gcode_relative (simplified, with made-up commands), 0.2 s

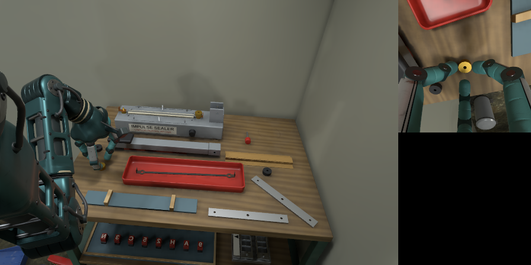R 449 44 37, 0 0 -100, -64 76 0, 26, tips 0 -21 152, 19 11 152, -19 11 153. Base. Camera -88 -204 574, 78 -3 -63, 0 -100 4

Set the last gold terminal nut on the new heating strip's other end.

G91 G1 X0.1 Y0.3 Z-14.9 A0.0 B0.0 C0.0 S26.4
